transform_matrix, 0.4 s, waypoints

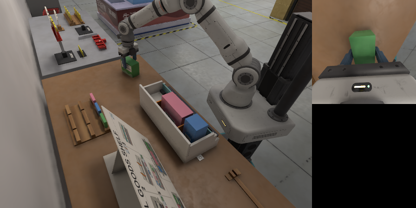R 572 -363 61, 0 1 -100, -84 -54 0, 63. Base. Camera 630 627 665, -16 -71 -69, -98 20 2
matrix: 0.543 -0.840 0.000 0.572 -0.840 -0.543 0.005 -0.363 -0.004 -0.003 -1.000 0.061; gripper: 0.063
base: 0.000 0.000 0.000

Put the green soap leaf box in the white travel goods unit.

matrix: 0.543 -0.840 0.000 0.572 -0.840 -0.543 0.005 -0.363 -0.004 -0.003 -1.000 0.060; gripper: 0.057
